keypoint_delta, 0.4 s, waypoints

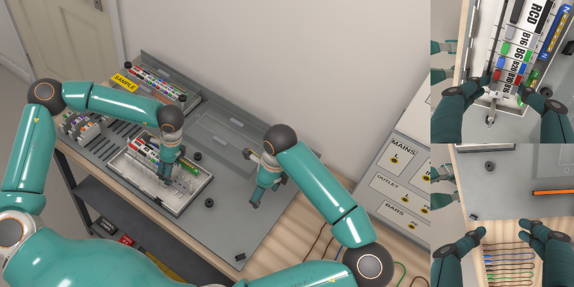R 179 938 538, 0 100 1, 60 -1 80, 55, tips 0 -37 146, 12 36 147, -12 36 147. L -71 1049 676, -1 100 -1, 38 1 92, 44, tips 0 29 145, 12 -25 146, -12 -38 147. Base. Camera 1126, 4 80 60, 100 -6 0

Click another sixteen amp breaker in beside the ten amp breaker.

R501501501496499496502499504t500501500i500500500m500500500 L501514501492500483504500513t500491502i500512500m500500500 B500500500
